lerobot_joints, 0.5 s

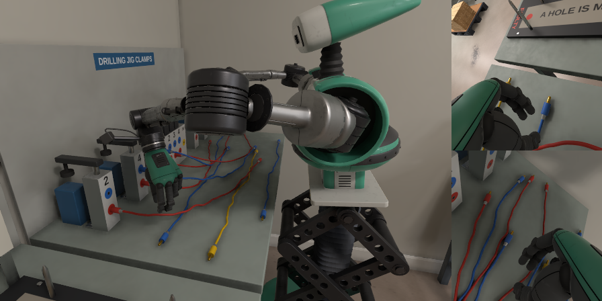R joints 121 72 -106 124 -96 107 -40, 409 -306 1007, 6 26 -96, -1 -96 -26, 25, tips 15 27 124, 24 67 125, 6 66 125, -10 40 66, -22 39 60. L joints 120 47 -121 97 -73 102 5, 454 274 943, 12 -11 -99, 77 -62 16, 25, tips 15 -27 124, 23 -67 125, 6 -66 125, -10 -41 66, -21 -39 60. Torso joints 246. Base. Camera 138 804 1310, 24 -91 -35, -97 -25 0
{"right_j1.pos": 121.1, "right_j2.pos": 72.3, "right_j3.pos": -105.7, "right_j4.pos": 123.9, "right_j5.pos": -96.1, "right_j6.pos": 107.3, "right_j7.pos": -39.8, "right_grip.pos": 26, "right_thumb_x.pos": 14.7, "right_thumb_y.pos": 26.6, "right_thumb_z.pos": 123.9, "right_index_x.pos": 23.8, "right_index_y.pos": 66.7, "right_index_z.pos": 125.2, "right_middle_x.pos": 6.2, "right_middle_y.pos": 66.4, "right_middle_z.pos": 125.0, "right_ring_x.pos": -10.0, "right_ring_y.pos": 40.1, "right_ring_z.pos": 66.0, "right_little_x.pos": -21.6, "right_little_y.pos": 38.8, "right_little_z.pos": 59.6, "left_j1.pos": 119.5, "left_j2.pos": 46.9, "left_j3.pos": -121.2, "left_j4.pos": 96.6, "left_j5.pos": -73.2, "left_j6.pos": 102.2, "left_j7.pos": 4.6, "left_grip.pos": 26, "left_thumb_x.pos": 15.3, "left_thumb_y.pos": -26.7, "left_thumb_z.pos": 124.1, "left_index_x.pos": 23.5, "left_index_y.pos": -66.8, "left_index_z.pos": 125.3, "left_middle_x.pos": 6.3, "left_middle_y.pos": -66.5, "left_middle_z.pos": 125.2, "left_ring_x.pos": -9.8, "left_ring_y.pos": -40.6, "left_ring_z.pos": 65.8, "left_little_x.pos": -21.4, "left_little_y.pos": -38.9, "left_little_z.pos": 59.5, "t1.pos": 246.2, "forward.pos": 0.0, "left.pos": 0.0, "turn_left.pos": 0.0}

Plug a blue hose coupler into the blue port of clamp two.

{"right_j1.pos": 121.1, "right_j2.pos": 72.4, "right_j3.pos": -105.7, "right_j4.pos": 123.9, "right_j5.pos": -96.1, "right_j6.pos": 107.3, "right_j7.pos": -39.8, "right_grip.pos": 26, "right_thumb_x.pos": 14.7, "right_thumb_y.pos": 26.1, "right_thumb_z.pos": 123.9, "right_index_x.pos": 23.9, "right_index_y.pos": 67.1, "right_index_z.pos": 125.2, "right_middle_x.pos": 6.2, "right_middle_y.pos": 66.3, "right_middle_z.pos": 125.0, "right_ring_x.pos": -10.1, "right_ring_y.pos": 40.0, "right_ring_z.pos": 66.0, "right_little_x.pos": -21.3, "right_little_y.pos": 38.9, "right_little_z.pos": 59.6, "left_j1.pos": 116.1, "left_j2.pos": 43.0, "left_j3.pos": -121.3, "left_j4.pos": 90.0, "left_j5.pos": -64.4, "left_j6.pos": 105.1, "left_j7.pos": 22.3, "left_grip.pos": 26, "left_thumb_x.pos": 15.0, "left_thumb_y.pos": -26.0, "left_thumb_z.pos": 124.2, "left_index_x.pos": 23.9, "left_index_y.pos": -67.1, "left_index_z.pos": 125.8, "left_middle_x.pos": 6.2, "left_middle_y.pos": -67.2, "left_middle_z.pos": 125.3, "left_ring_x.pos": -9.8, "left_ring_y.pos": -40.7, "left_ring_z.pos": 65.5, "left_little_x.pos": -21.3, "left_little_y.pos": -39.4, "left_little_z.pos": 59.6, "t1.pos": 245.9, "forward.pos": -0.1, "left.pos": 0.0, "turn_left.pos": 0.0}
